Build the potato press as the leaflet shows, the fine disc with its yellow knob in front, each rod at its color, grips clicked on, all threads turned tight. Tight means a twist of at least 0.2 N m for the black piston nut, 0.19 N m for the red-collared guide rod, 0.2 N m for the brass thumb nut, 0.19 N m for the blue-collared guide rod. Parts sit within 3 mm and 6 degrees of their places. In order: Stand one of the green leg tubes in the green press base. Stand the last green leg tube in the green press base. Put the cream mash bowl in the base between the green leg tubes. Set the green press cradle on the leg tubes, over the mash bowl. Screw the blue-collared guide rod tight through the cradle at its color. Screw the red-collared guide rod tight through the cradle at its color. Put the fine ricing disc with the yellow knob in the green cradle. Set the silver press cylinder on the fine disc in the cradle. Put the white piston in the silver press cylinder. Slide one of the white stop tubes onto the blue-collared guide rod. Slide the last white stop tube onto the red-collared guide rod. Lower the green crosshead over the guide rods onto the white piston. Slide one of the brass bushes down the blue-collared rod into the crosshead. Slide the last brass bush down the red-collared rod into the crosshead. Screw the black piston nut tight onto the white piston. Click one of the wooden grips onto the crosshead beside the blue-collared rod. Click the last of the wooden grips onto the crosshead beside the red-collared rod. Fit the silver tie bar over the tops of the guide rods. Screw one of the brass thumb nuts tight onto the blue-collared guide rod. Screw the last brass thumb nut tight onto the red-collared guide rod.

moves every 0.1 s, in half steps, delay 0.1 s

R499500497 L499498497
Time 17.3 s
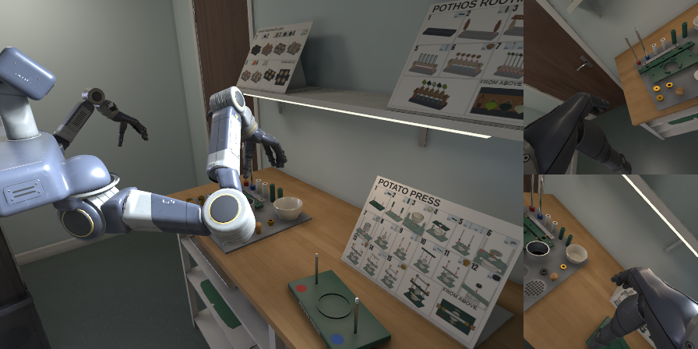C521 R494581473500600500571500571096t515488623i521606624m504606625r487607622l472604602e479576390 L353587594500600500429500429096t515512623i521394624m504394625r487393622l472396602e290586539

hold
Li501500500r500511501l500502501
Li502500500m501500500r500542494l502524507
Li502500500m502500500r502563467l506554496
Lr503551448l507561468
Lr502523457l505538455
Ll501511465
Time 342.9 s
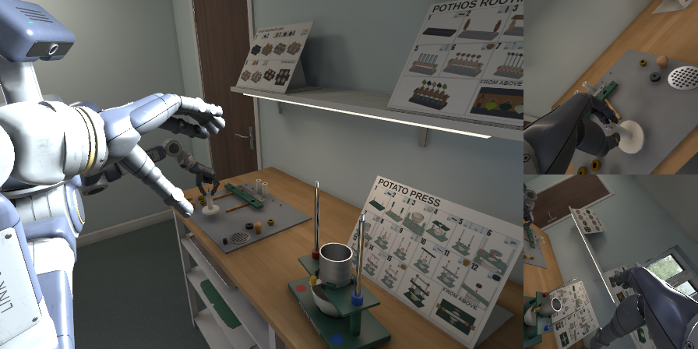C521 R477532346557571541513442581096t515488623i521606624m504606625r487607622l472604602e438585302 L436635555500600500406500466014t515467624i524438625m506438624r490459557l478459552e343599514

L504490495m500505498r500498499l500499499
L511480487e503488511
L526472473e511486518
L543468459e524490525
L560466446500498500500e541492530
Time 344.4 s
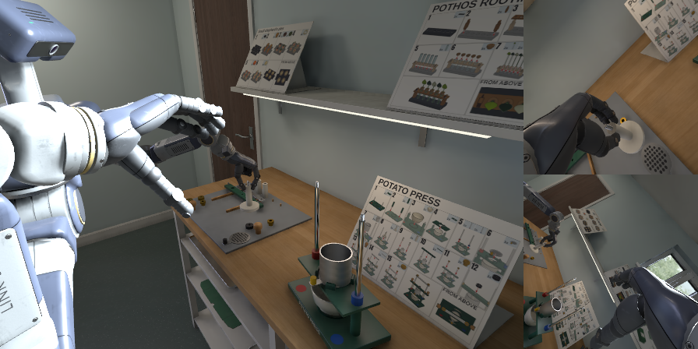C521 R477532346557571541513442581096t515488623i521606624m504606625r487607622l472604602e438585302 L485613514500600500407500463014t515467624i524438625m506438625r490457556l478458551e390587532

L574468436500498500500e599468488
L573468438e597466479
L574470436e593466472
L574468436e589466466
L572468435e585466458
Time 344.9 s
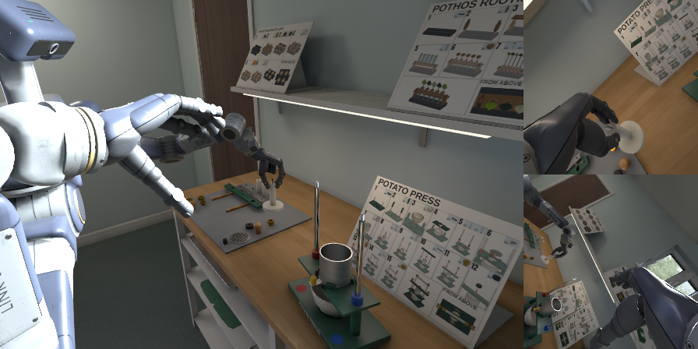C521 R477533346557571541513442581096t515488623i521606624m504606625r487607622l472604602e438585302 L506604496499600500407499462014t515467624i524438625m506438625r490457556l478458551e417577525

L572468435e581466451
L570468435499502497500e577464445
L569470432e570464441
L569470432
L567470429501502498500
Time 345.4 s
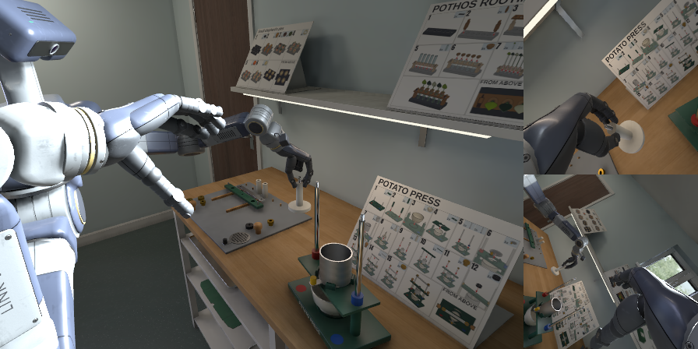C521 R477532345557571541513442581096t515488623i521606624m504606625r487607622l472604602e438585302 L527596477500600499407499463014t515467624i524438625m506438625r490457556l478458551e438567509

L564470426i498508497
L559474423
L554476419499502497500
L545478414e533464406
L534484408501502498500e527466399
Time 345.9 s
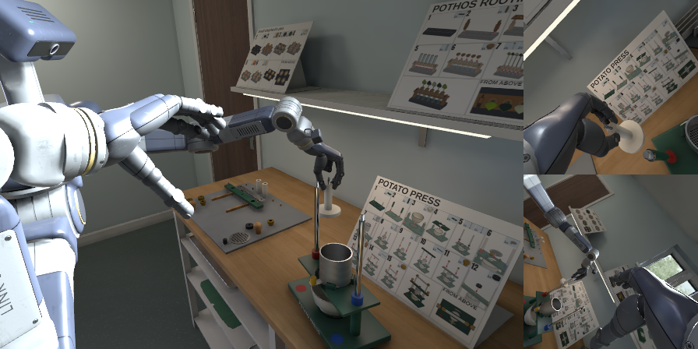C521 R477533345557571541513442581096t515488623i521606624m504606625r487607622l472604602e438585302 L543590454500600498406499465014t515467624i523438625m506438624r490457556l478458551e451558484

L519492403501502498500e517478403
L501498401501502498500e509486415
L482506406501502498500e503498438
L470514412e500506454
L466516432
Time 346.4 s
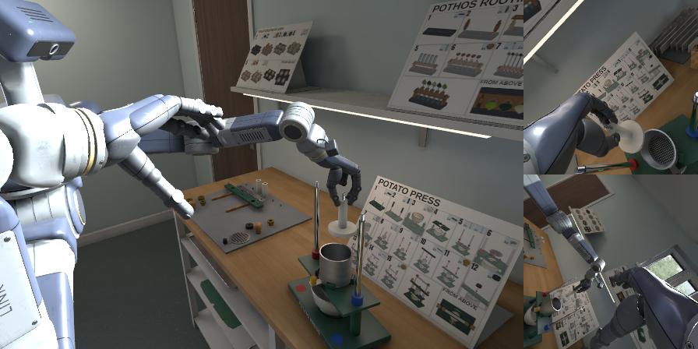C521 R477533345557571541513442580096t515488623i521606624m504606625r487607622l472604602e438585302 L543591427500600499406500466014t515467624i523438625m506438624r490457556l478458551e454555464

L469516452
L479518474
L489520490
L494512500
L496502501
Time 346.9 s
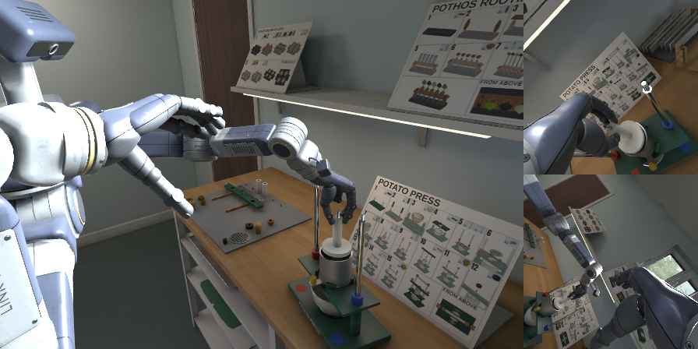C521 R477533345557571541513442581096t515488623i521606624m504606625r487607622l472604602e438585302 L539596419500600499406500466014t515467624i523438625m506438624r490457556l478458551e454558462

hold
hold
hold
hold
L496496505
hold
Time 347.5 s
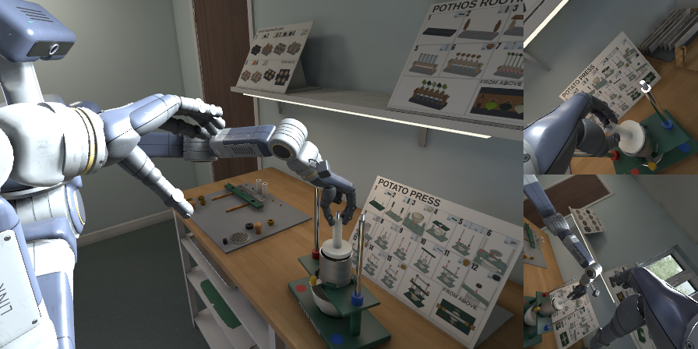C521 R477533345557571541513442580096t515488623i521606624m504606625r487607622l472604602e438585302 L539596419500600499406500466014t515467624i523438625m506438624r490457556l478458551e454558462

L494496504
hold
hold
hold
L497504501499500502500
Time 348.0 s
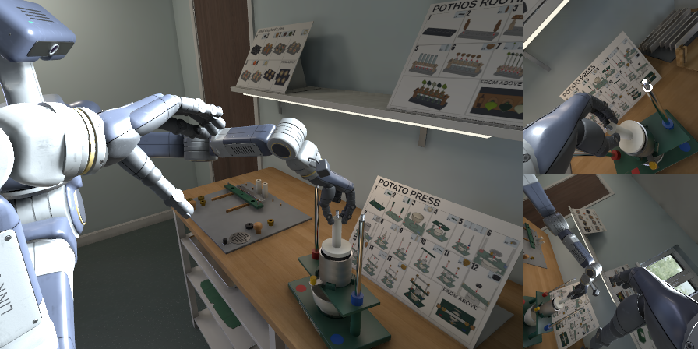C521 R477533345557571541513442581096t515488623i521606624m504606625r487607622l472604602e438585302 L539596420500600499406500466014t515467624i523438625m506438624r490457556l478458551e454558463

L497510501
L495510503
L495506503
L495504503
L496504501
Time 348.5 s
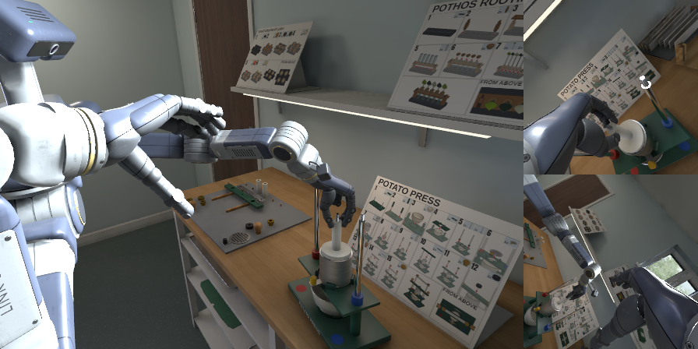C521 R477533345557571541513442581096t515488623i521606624m504606625r487607622l472604602e438585302 L539598420499600499406499466014t515467624i523438625m506438624r490457556l478458551e454560463

L497506501
L497506501
L495502503
hold
hold
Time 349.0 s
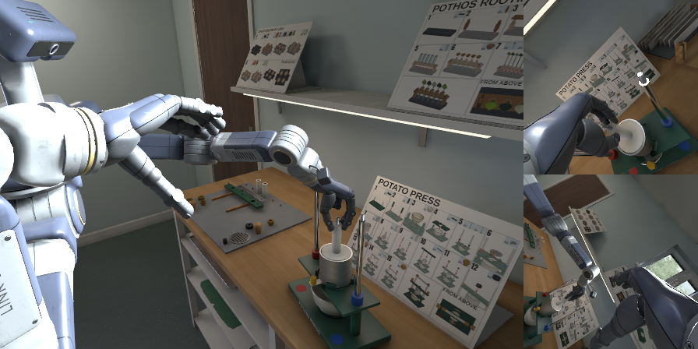C521 R477533345557571541513442581096t515488623i521606624m504606625r487607622l472604602e438585302 L539600420499600499406499466014t515467624i523438625m506438624r490457556l478458551e454560463

hold
L497508501
L497522501
L496542501
L495556503
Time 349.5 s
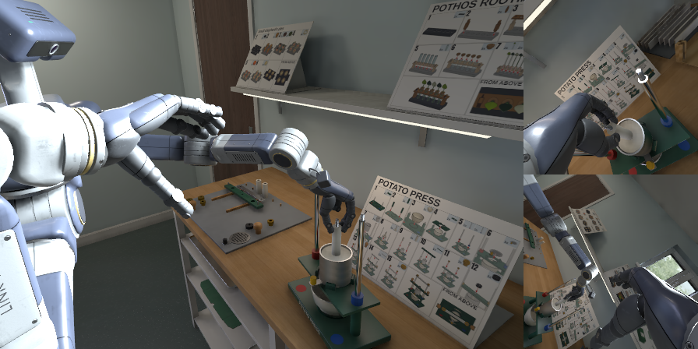C521 R477533345557571541513442581096t515488623i521606624m504606625r487607622l472604602e438585302 L539604420499600499406499466014t515467624i523438625m506438624r490457556l478458551e453563463

L497552503
L497542501
L496528501
L496516501
hold
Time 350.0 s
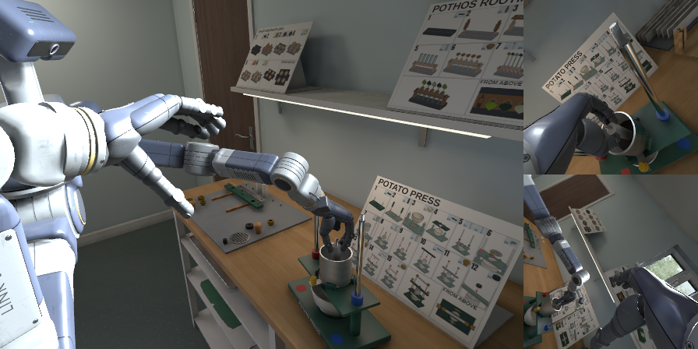C521 R477533345557571541513442581096t515488623i521606624m504606625r487607622l472604602e438585302 L539615420499600499406499466014t515467624i523438625m506438624r490457556l478458551e453568463

hold
L497500503
hold
Lt500490497i499506498m501504499
Lt500497499i500502499m500501499
Lt500501500i500499500m500499500
Lt500502500i500498500m499498500
Lt500503500i500497500m500497500
Lt500504500i500496500m500496500
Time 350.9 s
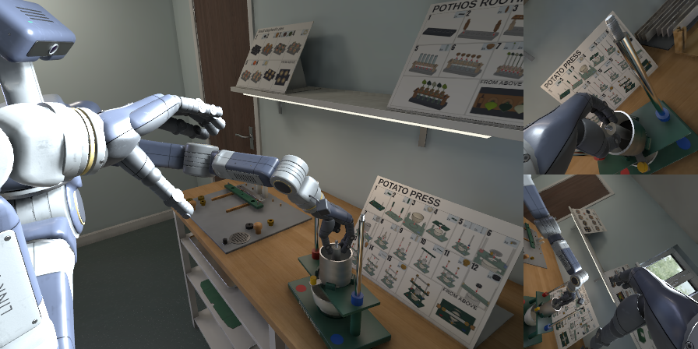C521 R477533345557571541513442580096t515488623i521606624m504606625r487607622l472604602e438585302 L539616420499600499406499466019t515470624i523436625m506436624r490457556l478458551e453569463

L496498501t500506500i500494500m500495500r500502504l500502504
Lm500496501r500501504l500501503
Lr500502507l501502506
Ll501500503
L497496501m501499500r500500504l500500503
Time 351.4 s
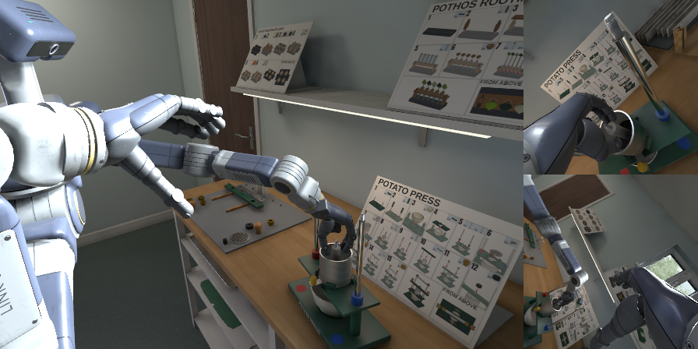C521 R477533345557571541513442581096t515488623i521606624m504606625r487607622l472604602e438585302 L539617420499600499406499466031t514476624i523430625m506430625r490459563l478460556e453569463

L497486503r500500502l500500502
L498474506r500500502e504480499
L506454515
L513438530500498500500r500500502l500500501
L523438552498494499500
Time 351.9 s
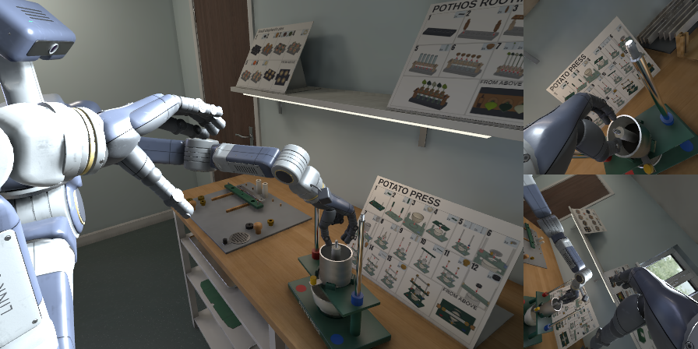C521 R477533345557571541513442580096t515488623i521606624m504606625r487607622l472604602e438585302 L541607423499600499406499466031t514476624i523430625m507430625r490459565l478460558e453564464

L530448575496490499500
L528468593494486498500l501501501
L519488603494482498500
L504504604493478496500
L487516603493478496500e487520578
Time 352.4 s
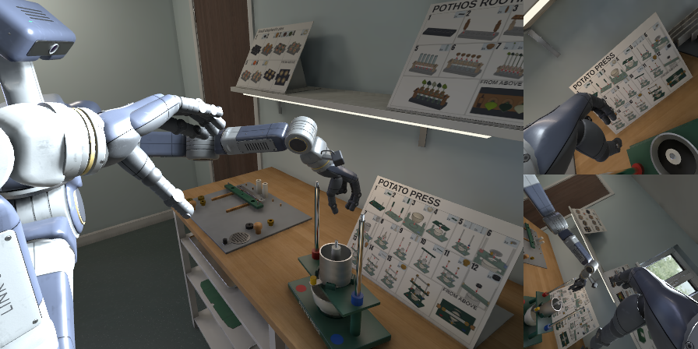C521 R477533345557571541513442580096t515488623i521606624m504606625r487607622l472604602e438585302 L548601447502600494412499452031t514476624i523430625m507430625r490459567l479461560e453561475

L471524600493478496500e477526589
L461530594494478494500e469538589
L450532589495480496500e459540586
L443532584495482496500e454538582
L438534581495484496500
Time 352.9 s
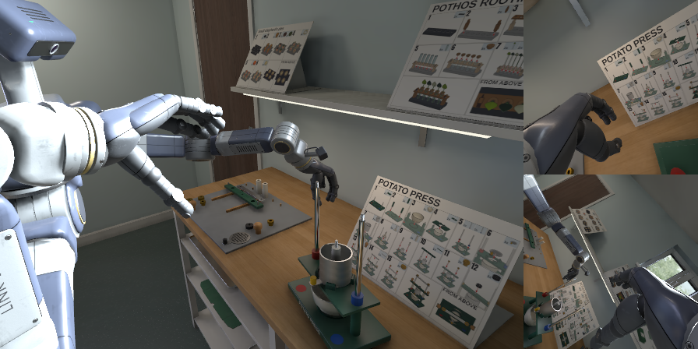C521 R477533345557571541513442581096t515488623i521606624m504606625r487607622l472604602e438585302 L537609473509599489423499436031t514476624i523430625m507430625r490459567l479461560e443571500

L432534579495484496500
L429532576495486496500
L428532573496488499500e433536558
L428532571498490499500e428532552
L426532571498492499500e424534547
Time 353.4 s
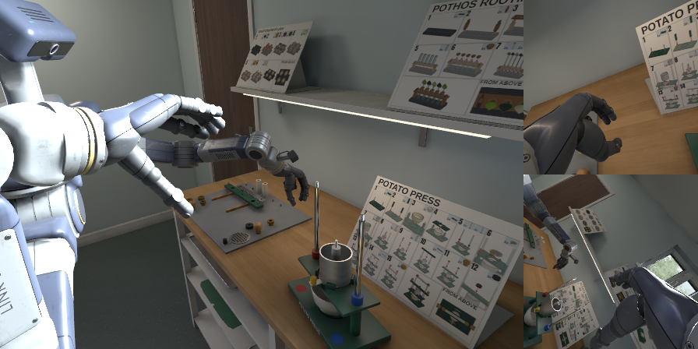C521 R477532345557571541513442580096t515488623i521606624m504606625r487607622l472604602e438585302 L518618494514598487432499426031t514476624i523430625m507430625r490459567l479461560e424583518

L424532570499492497500e419534541
L425530568499492497500
L434524560498494499500
L443520551497496501500
L460516538
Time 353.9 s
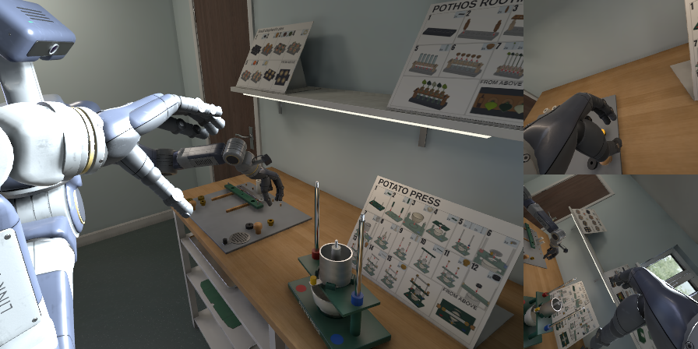C521 R477532346557571541513442581096t515488623i521606624m504606625r487607622l472604602e438585302 L500626511516598486437499422031t514476624i523430625m507430625r490459567l479461560e402592526

L476508522500498500500
L489504509
L495500503500500500500
hold
hold
hold
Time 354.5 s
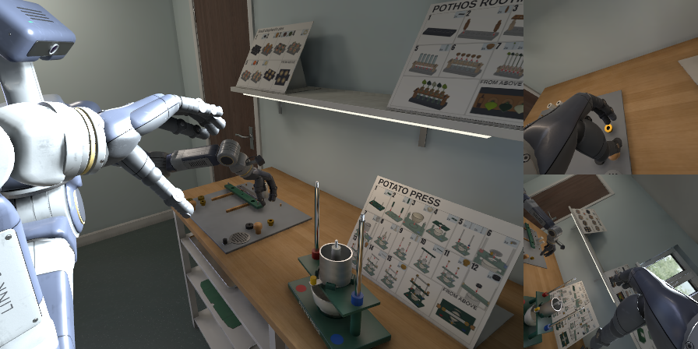C521 R477532346557571541513442581096t515488623i521606624m504606625r487607622l472604602e438585302 L497627514516598486437499422031t514476624i523430625m507430625r490459567l479461560e398593526

hold
hold
L500500500
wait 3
B503499500
B513498500
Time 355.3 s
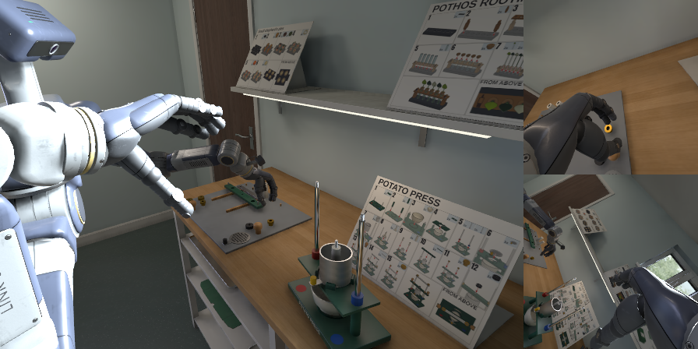C521 R477532346557571541513442581096t515488623i521606624m504606625r487607622l472604602e438585302 L497627514516598486437499422031t514476624i523430625m507430625r490459567l479461560e399593526

B526496501
B537494501
B542493501
B542493501
B536494501
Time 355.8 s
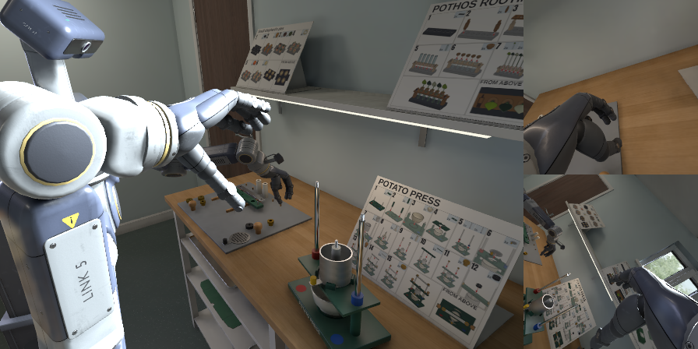C521 R499533349557571541513442581096t515488623i521606624m504606625r487607622l472604602e458585305 L518628517516598486438499422031t514476624i523430625m507430625r490459567l479461560e418593529

B525496501
B511498500
hold
hold
hold
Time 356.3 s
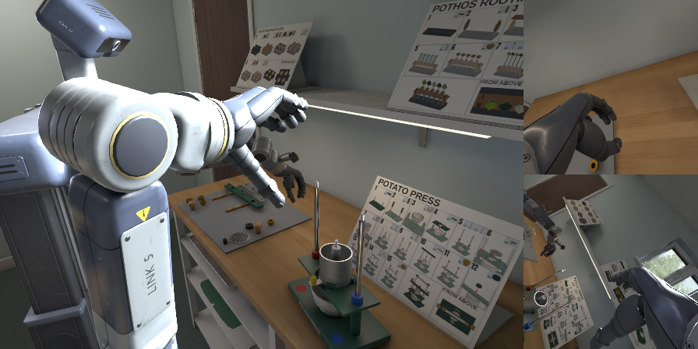C521 R502532349558570542513442581096t515488623i521606624m504606625r487607622l472604602e465585305 L522627518517598486438499422031t514476624i523430625m507430625r490459567l479461560e424593530

hold
hold
hold
hold
hold
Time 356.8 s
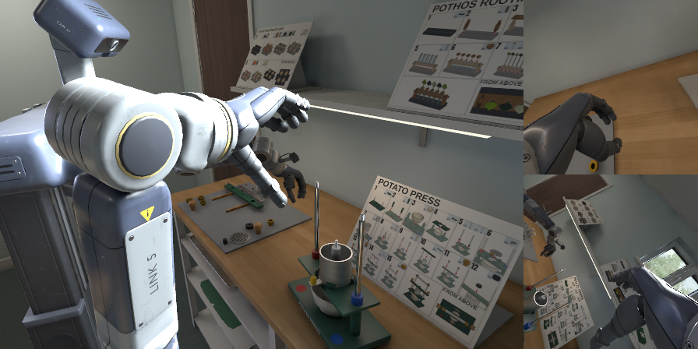C521 R505533350557571542513442581096t515488623i521606624m504606625r487607622l472604602e465585305 L524627518516598486438499422031t514476624i523430625m507430625r490459567l479461560e425593530

hold
L492500510500498500500
L490502524498496499500
L479506544499494497500
L469508563499490496500t501501500i500499500
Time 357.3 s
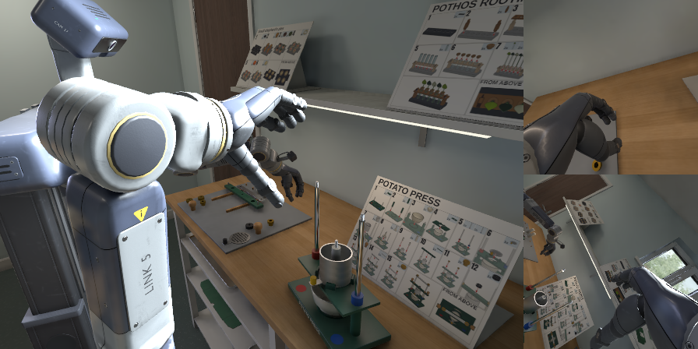C521 R504533349557571542513442581096t515488623i521606624m504606625r487607622l472604602e465585305 L521628523517597486440499420031t514476624i523430625m507430625r490459567l479461560e421594530

L459508579497486495500e448506506
L454508590496486494500m500499500e445502507
L452508596497484495500e447506502
L452510596497484495500t500501500i500499500m500499500e452508499
L454510594497484495500e456506498
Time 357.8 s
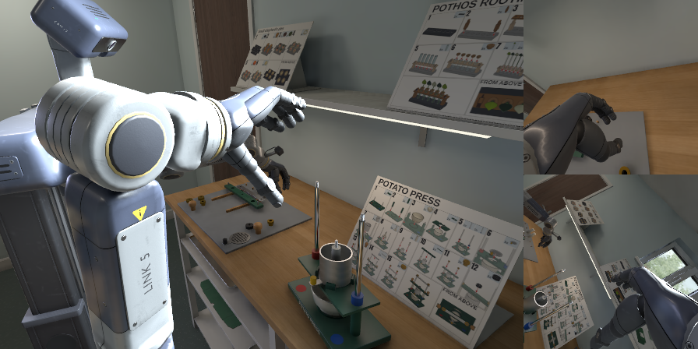C521 R504532349557571542513442581096t515488623i521606624m504606625r487607622l472604602e465585305 L511630545523596486451499413033t515477624i523429625m507429625r490459567l479461560e409596531

L455510593498482493500t500502500m500499500e463504496
L453510592498482493500e468502496
L452510594498482493500i500499500m500499500e473500498
L452510594498482493500e479498499
L452508594500482494500m500499500e485496501
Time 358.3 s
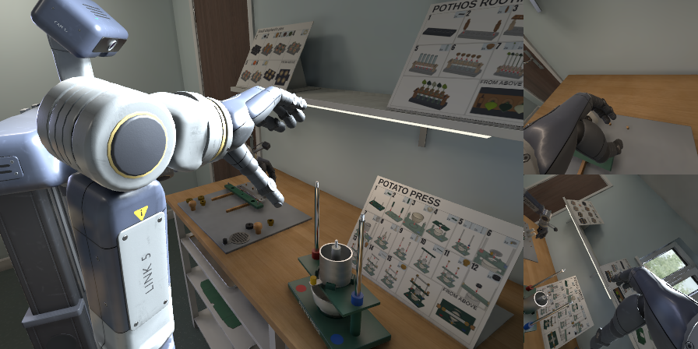C521 R504532350557571542513442581096t515488623i521606624m504606625r487607622l472604602e465585305 L497634574532594488467499406036t515479624i523428625m507428625r490459567l479461560e397597530

L455508593499482496500i500499500e491494503
L455510593500484494500e496492505
L453510592500484494500
L454508590500484494500
L459508579499486496500
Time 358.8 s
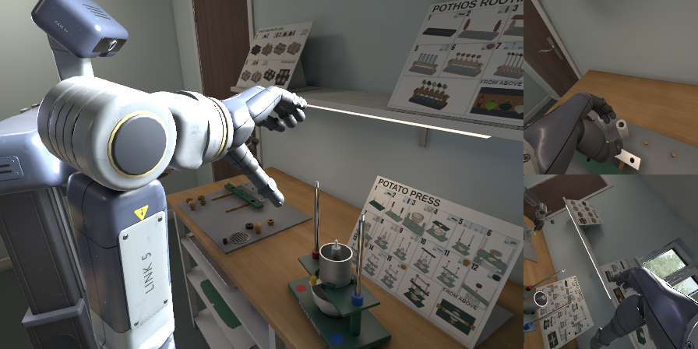C521 R504532350557571542513442581096t515488623i521606624m504606625r487607622l472604602e465585305 L485637600539592493482499402037t515479624i524427625m507427625r490459567l479461560e397594532

L466506567501488496500
L476502547e510486509
L484502529501496498500e506486508
L492500512e505494504
hold
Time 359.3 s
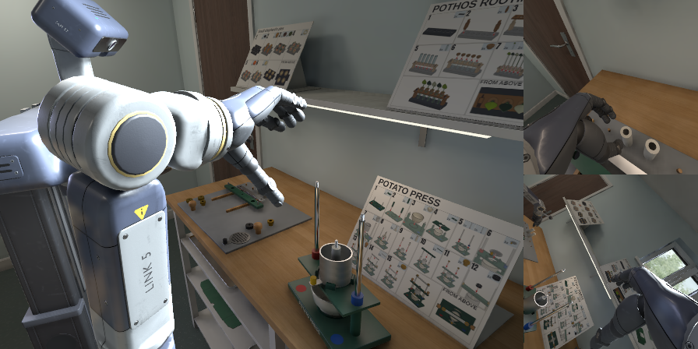C521 R504532350557571541513442581096t515488623i521606624m504606625r487607622l472604602e465585305 L480638612541591495488499401037t515479624i524427625m507427625r490459567l479461560e399592533

hold
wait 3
L499498497
hold
hold
L501506496
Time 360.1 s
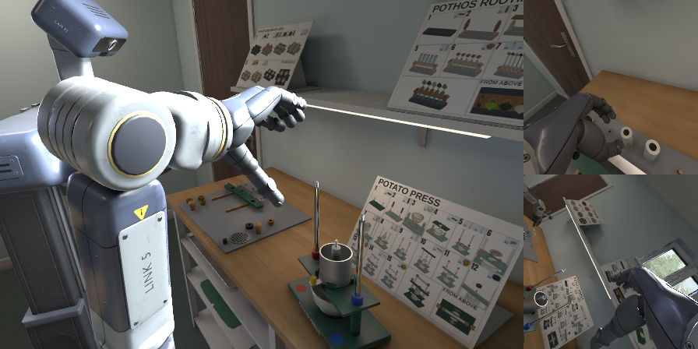C521 R504532350557571541513442581096t515488623i521606624m504606625r487607622l472604602e465585306 L480638612541591495488500401037t515479624i524427625m507427625r490459567l479461560e399592533

L508516494
L515532494
L516542495501500503500
L515538494
L512528496
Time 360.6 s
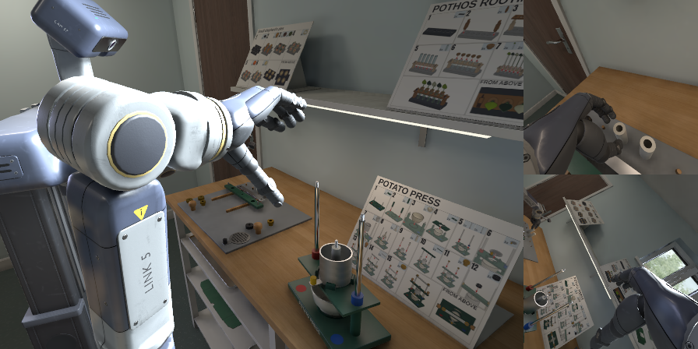C521 R504532350557571541513442581096t515488623i521606624m504606625r487607622l472604602e465585306 L484647611540592495488500401037t515479624i524427625m507427625r490459567l479461560e403594532

L509522497
L505516497
hold
L500500500
hold
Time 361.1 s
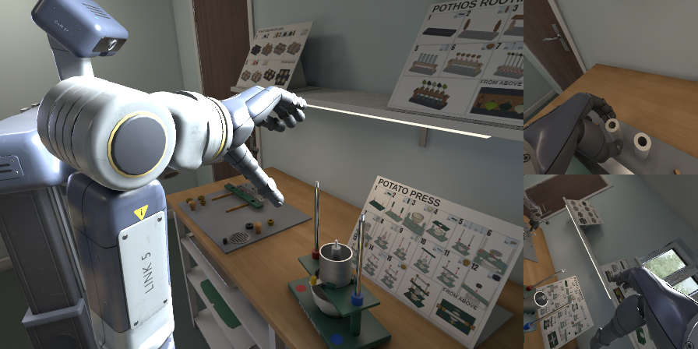C521 R504532350557571541513442581096t515488623i521606624m504606625r487607622l472604602e465585305 L486650611540592495488500401037t515479624i524427625m507427625r490459567l479461560e405595532

Lt500493500i500507500m500508500
Lt500489500i500511500m500512500
Lt500490501i500511501m500511500
Lt500498500i500504500
Lm500502499
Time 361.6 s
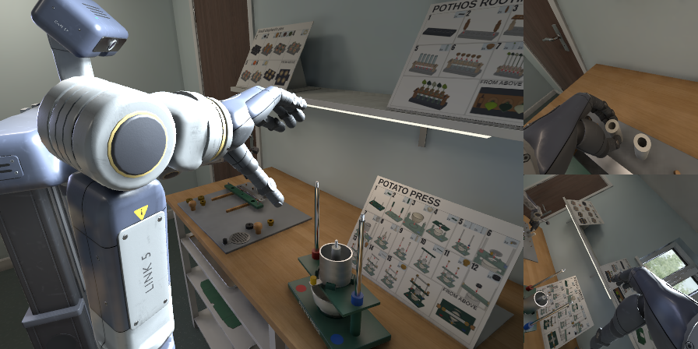C521 R504532350557571541513442581096t515488623i521606624m504606625r487607622l472604602e465585305 L486650611540592496488500401020t515472625i524437626m507437626r490459567l479461560e406595532

Lt500495498i500501499m499503498r500500499l500500499
Lt501490497i499503499m499504498r500500497l500500497
Lt501488497i499504499m499505498l501500497
L498494499t501490498r500500497
L498488499i500505499m500506498r500500497l501499497
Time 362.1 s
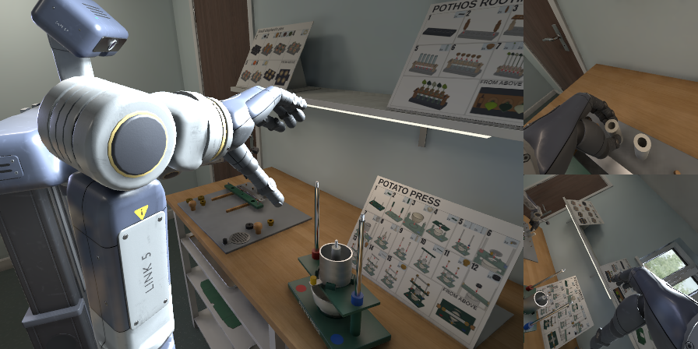C521 R504532350557571541513442581096t515488623i521606624m504606625r487607622l472604602e465585305 L486650611540592495488500401018t515470624i523437625m506437625r490460564l479461557e406595532

L498478499t500491498r500500497
L497470497r500500497l500500498
L497468497r500500497l500500498
L498474499t500492498i499503499m500505498l500500498e493488508
L498484499t500494498i499502499m500504498r500499497l500499498
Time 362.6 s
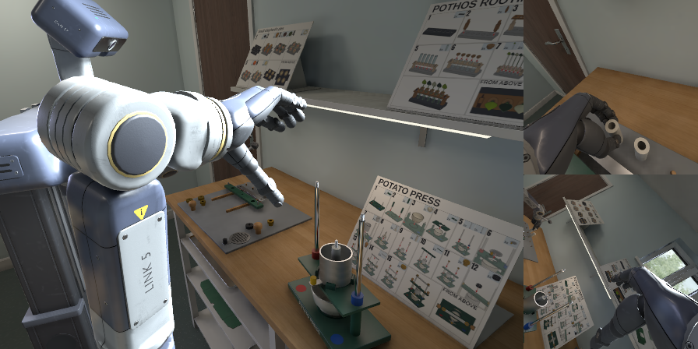C521 R504532350557571541513442581096t515488623i521606624m504606625r487607622l472604602e465585305 L486643611540592496488500401018t515470624i524438625m506437625r490460559l479460553e404593533

hold
Ll500499499
Lm500504499r499499499l500499499
hold
L499492497
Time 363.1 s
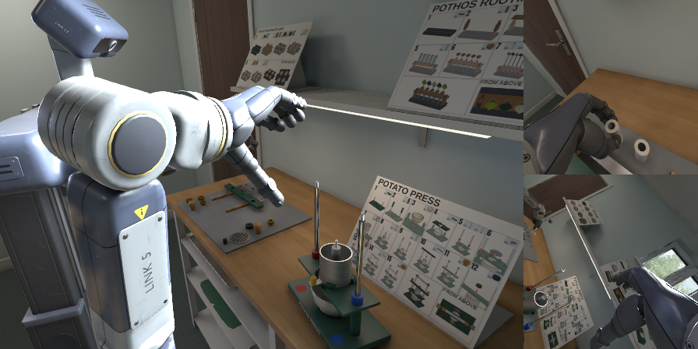C521 R504532350557571541513442581096t515488623i521606624m504606625r487607622l472604602e465585305 L486643611540592496488500401018t515471624i523437625m506437625r490458557l478459551e403593533

L499480497
L500460494
L502438486
L507422473500502500500
L511414455500506500500e478478510
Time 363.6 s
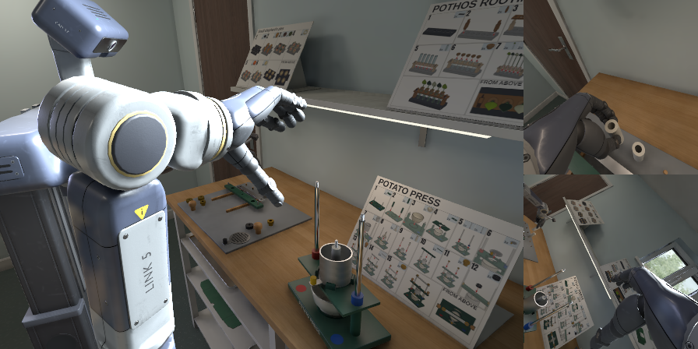C521 R504532350557571541513442581096t515488623i521606624m504606625r487607622l472604602e465585305 L487630607540592496488500401018t515471624i523437625m506437626r490458557l478459551e400590535

L517416436500508500500e479478508
L521426423498510499500t500492498i500504499m500505498r500499499e484486505
L526438416498510499500t500491498m500506498e491490503
L529448411500510500500t500490498e497492503
L531454405500512500500i499504499e503494503
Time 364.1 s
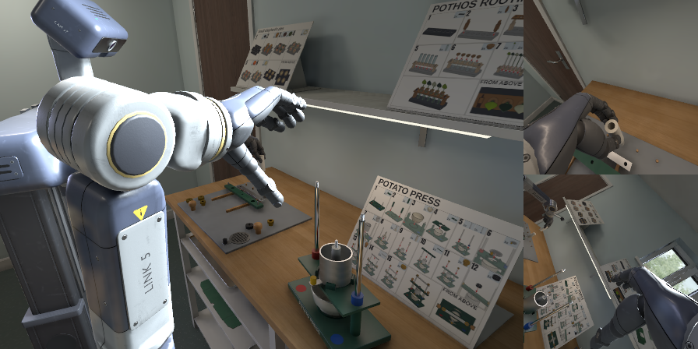C521 R504532350557571541513442581096t515488623i521606624m504606625r487607622l472604602e465585305 L493611586540591493480501402018t515470624i524438625m507437626r490457556l478459551e396586536

L532460403498512499500e510496503
L532464403498512499500e518496504
L532468401499512502500e523492506
L532468401500510500500e529488507
L534470402500510500500e534488507
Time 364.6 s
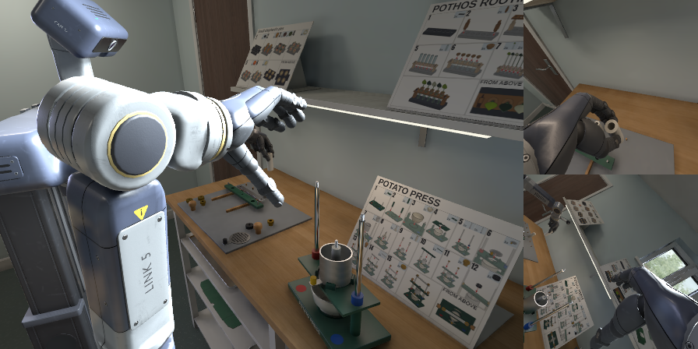C521 R504532350557571541513442581096t515488623i521606624m504606625r487607622l472604602e465585305 L502601559539592489470501405018t515470624i523438625m507437626r490457556l478459551e401585537

L534472402500510500500e540488507
L534474402498510499500t500492498e549486505
L532474401497510501500t500493498i500503499m500505498e553484505
L532474401499510502500e560478503
L534474402500510500500e566480498
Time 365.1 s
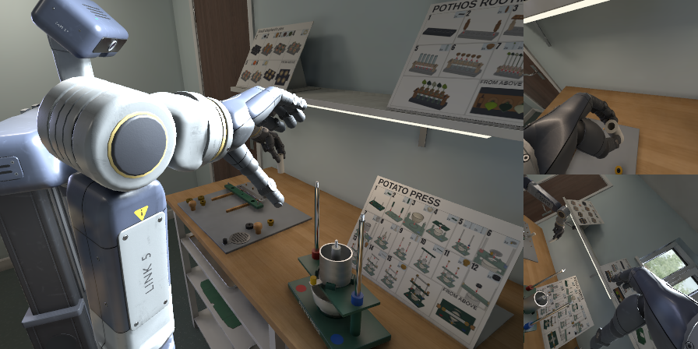C521 R504532350557571541513442581096t515488623i521606624m504606625r487607622l472604602e465585305 L511595535537592485462501407018t514471624i524438625m507437626r490457556l478459551e411582538

L534474402500508500500e571478494
L532472403500508500500e575474489
L532472403500508500500t501490498i499503499m499506498e577474483
L532472403500506500500t501489497i499504499e581472476
L532472403500506500500t501493498i499502499m499505498e585474467
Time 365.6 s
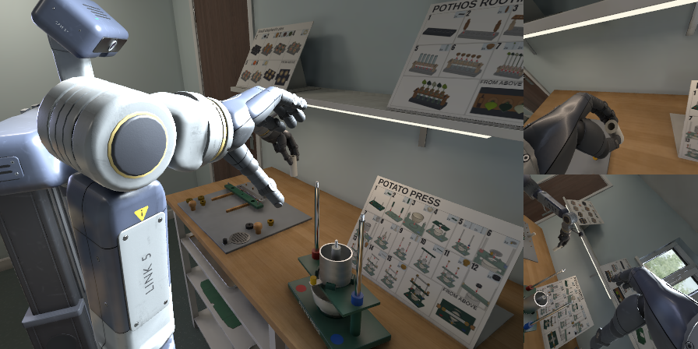C521 R504532349557571541513442581096t515488623i521606624m504606625r487607622l472604602e465585305 L521588507536592483455501411018t515470624i524438625m507437626r490457556l478459551e431575536

L530470402500506500500m500505498e582472462
L530468402500504500500t501492498i499503499e583468453
L530468402500504500500t501491498i500504499m500506498e578464450
L530468402500504500500t501490497
L527468404500504500500
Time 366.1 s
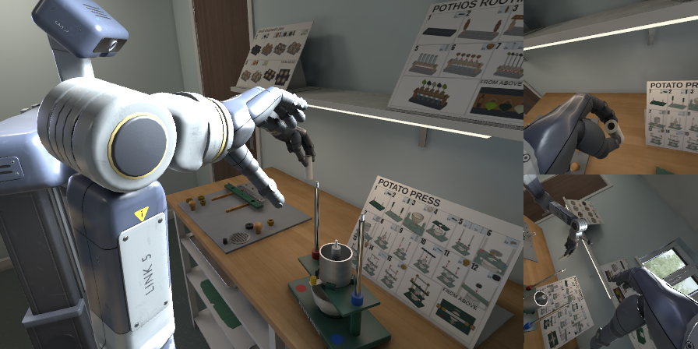C521 R504533349557571541513442581096t515488623i521606624m504606625r487607622l472604602e465585305 L530579480535592482451501413018t515470624i524438625m506437626r490457556l478459551e454566524

L525468403i499504499
L524466402499502497500t501490498m500507497e555464428
L523466404t500491498m500506497e551460422
Re503504499 L521468404500502500500t501490498m500507497e544464416
L520468401500502500500e541470408
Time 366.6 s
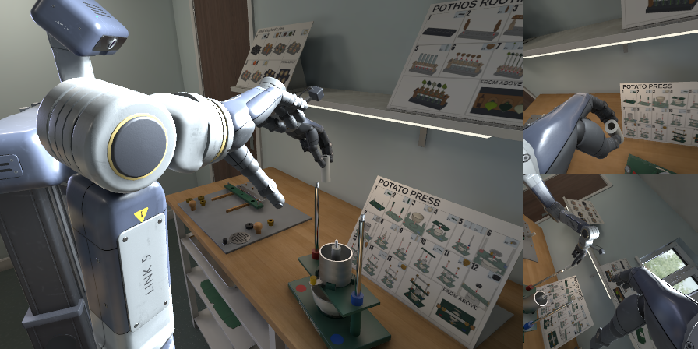C521 R504533349557571542513442581096t515488623i521606624m504606625r487607622l472604602e465586305 L538570449535592481450501414018t515470624i523438625m507437625r490457556l478459551e474555499

L520466401m499506498e531466407
L518472401e522468408
L516476400501502498500
L514476399
L512484401498502499500
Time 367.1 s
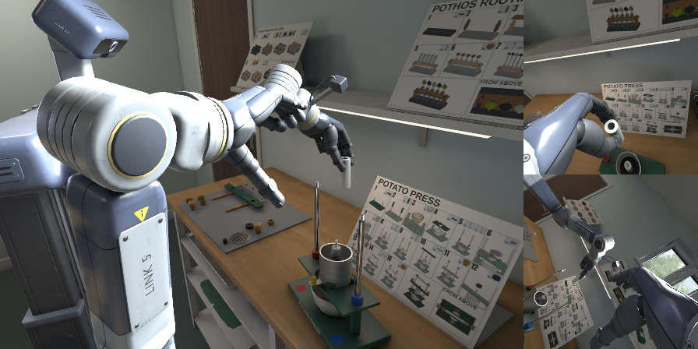C521 R504532349557571542513442581096t515488623i521606624m504606625r487607622l472604602e465585305 L544563420535592481449502414018t515470624i523438625m506437626r490457556l478459551e479546471

L510488400498502499500
L508496412501502498500e487480405
L505502432501502498500
L502510456
L500518481t500492498i500503499
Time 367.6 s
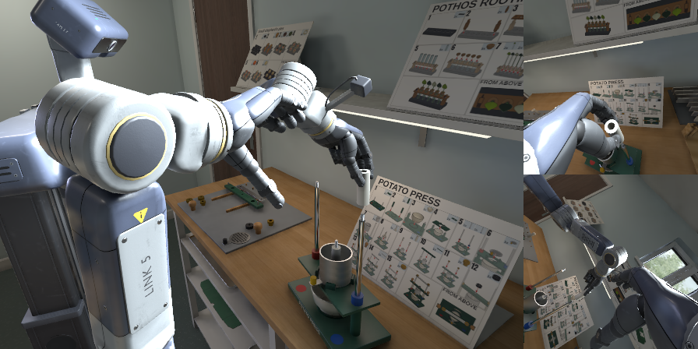C521 R504533349557571542513442581096t515488623i521606624m504606625r487607622l472604602e465585305 L547563398534592481447502415018t515470624i523438625m506437626r490457556l478459551e476543449

L499516496t500493498m500505498
hold
L495500503
hold
hold
